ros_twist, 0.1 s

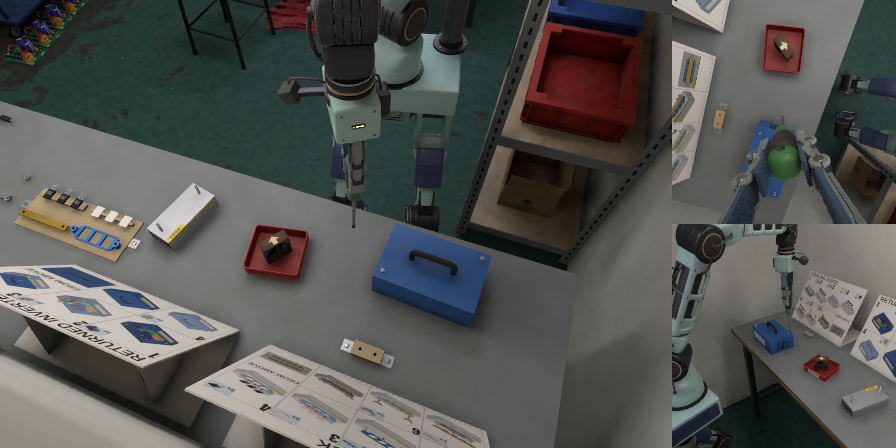R 521 -20 296, 0 0 -100, -94 -35 0, 30. Base. Camera 976 63 875, -52 -14 -84, -18 98 -5

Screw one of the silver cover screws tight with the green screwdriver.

twist: {linear: {x: 0.081, y: 0.143, z: -0.033}, angular: {x: -0.06, y: -0.05, z: 2.00}}
gripper: {position: 0.000}
cmd_vel: {linear: {x: 0.000, y: 0.000}, angular: {z: 0.00}}
